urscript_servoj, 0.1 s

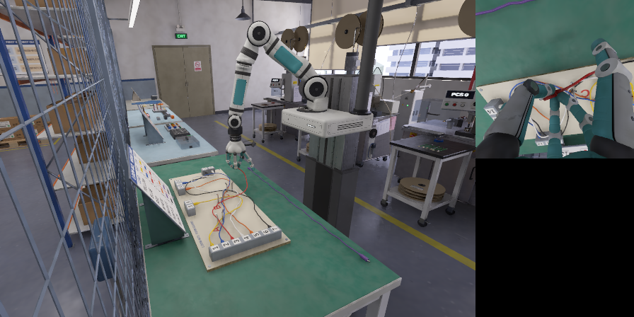R joints 25 41 127 0 12 -49, 409 -159 924, 0 0 -100, 91 42 0, 8, tips 0 -12 145, 90 -29 145, 7 10 145, -7 10 145, -89 -29 145. Torso joints 856. Base. Camera 883 987 1443, -36 -86 -36, -92 40 -4
servoj([0.4284, 0.7156, 2.2184, -0.0014, 0.2065, -0.8599])
rq_move(242)
set_thumb([0.000, -0.012, 0.145])
set_index([0.090, -0.029, 0.145])
set_middle([0.007, 0.010, 0.145])
set_ring([-0.007, 0.010, 0.145])
set_little([-0.089, -0.029, 0.145])
set_torso([0.856])
set_base([0.000, 0.000, 0.0000])

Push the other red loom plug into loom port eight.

servoj([0.3801, 0.7146, 2.1935, -0.0018, 0.2340, -0.9671])
rq_move(255)
set_thumb([0.000, 0.001, 0.136])
set_middle([0.001, 0.001, 0.138])
set_ring([-0.001, 0.000, 0.138])
set_base([0.000, 0.000, 0.0001])
